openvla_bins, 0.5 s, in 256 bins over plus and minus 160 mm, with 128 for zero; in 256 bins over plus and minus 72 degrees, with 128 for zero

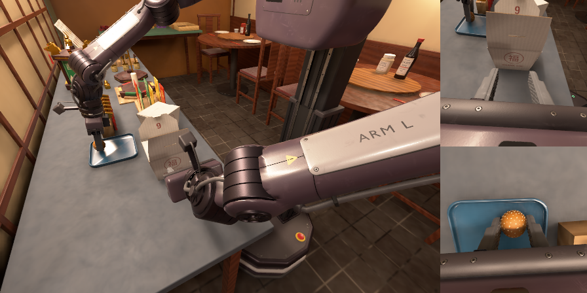R -447 -9 732, -16 82 55, -48 -55 68, 39. L -92 54 483, -43 -12 90, 88 -28 39, 46. Base. Camera 1237, 2 -79 -61

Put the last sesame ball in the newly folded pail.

139 103 106 128 128 128 83 128 128 128 128 128 128 107 128 128 128
